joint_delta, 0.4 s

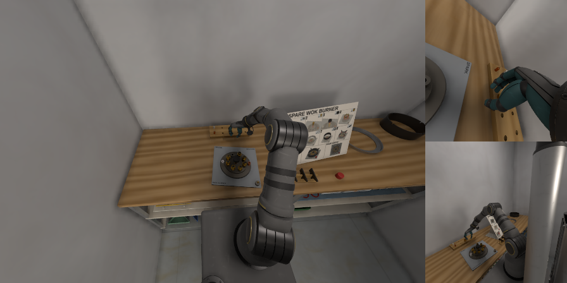R joints 17 43 5 81 42 49 -93, 578 -20 80, -1 1 -100, 60 80 0, 25, tips 13 21 105, 20 58 106, 5 59 105. Torso joints 526. Base. Camera 17 153 694, 65 -5 -76, -7 -100 0

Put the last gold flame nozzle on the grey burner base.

R433646458274477481670499t500501500i500500500m500500500 B500500500
